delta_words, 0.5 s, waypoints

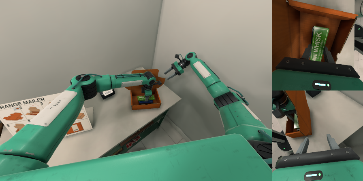R 262 497 603, -70 71 -8, -10 1 100, 62. L 83 605 451, 0 100 0, 9 0 -100, 40. Base. Head -9 49. Camera 672, 0 75 66, 100 0 0

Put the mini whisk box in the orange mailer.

R right 0 L right 1 down 15 tipaway 0 open 18 B500500500
